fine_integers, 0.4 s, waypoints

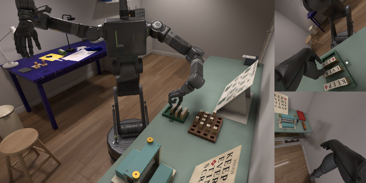R 395 -463 479, 0 0 -100, 100 0 0, 96, tips 15 -12 123, 21 106 124, 4 106 125, -13 107 122, -28 104 102. L 425 249 85, 10 -7 -99, 59 81 0, 8, tips 15 -30 124, 15 -64 125, 7 -42 70, -10 -39 62, -22 -39 57. Base. Camera 1251 -74 722, -85 10 -52, 13 99 -3
39477,-46338,47941,-22197,-22231,-49,9600,1493,-1204,12306,2112,10564,12424,394,10632,12533,-1255,10668,12163,-2816,10435,10223,42522,24936,8474,9316,28793,-497,818,1510,-2987,12433,1550,-6410,12523,669,-4199,7014,-983,-3919,6238,-2167,-3908,5692,0,0,0

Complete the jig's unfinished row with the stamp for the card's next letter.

39444,-46259,47980,-22198,-22232,-49,9600,1492,-1200,12307,2112,10562,12425,393,10631,12533,-1256,10666,12164,-2816,10434,10224,47585,30460,9403,-1486,30031,176,852,1528,-3015,12435,1545,-6387,12517,619,-4294,7331,-982,-3943,6488,-2067,-3908,5892,-2,3,-4
